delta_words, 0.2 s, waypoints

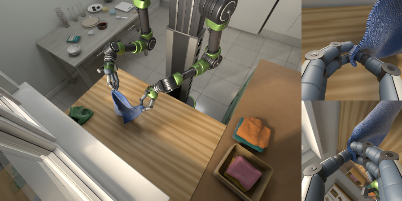R -265 729 546, 10 74 -67, 18 65 74, 0, tips 0 -6 142, 12 6 144, -12 7 144. L -108 873 485, -52 59 -62, -73 7 68, 0, tips 0 7 142, 12 -6 144, -12 -4 144. Base. Camera 1833, -6 85 53, 100 7 0

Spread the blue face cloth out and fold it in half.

R down 3 away 12 tipright 3t500514492i500489495m500489495 L right 14 up 19 near 4 tipnear 1 cw 4 tipright 1t500486492i500511494m500510495 B500500500
